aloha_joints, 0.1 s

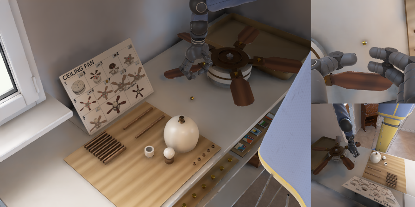R joints 82 29 -102 88 -74 -7 67, 804 -129 957, 0 1 -100, 14 99 1, 20, tips 0 -23 158, 15 20 160, -15 20 160. Torso joints 915. Base. Camera -250 747 1996, 64 -39 -66, -55 -84 -3
[1.427, 0.500, -1.776, 1.529, -1.284, -0.119, 1.166, 0.13, 0.000, -0.023, 0.158, 0.015, 0.020, 0.160, -0.015, 0.020, 0.160, 0.915, 0.000, 0.000, 0.000]

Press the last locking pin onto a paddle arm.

[1.412, 0.495, -1.779, 1.518, -1.274, -0.125, 1.163, 0.12, 0.000, -0.022, 0.158, 0.015, 0.019, 0.160, -0.015, 0.019, 0.160, 0.915, 0.000, 0.000, 0.000]
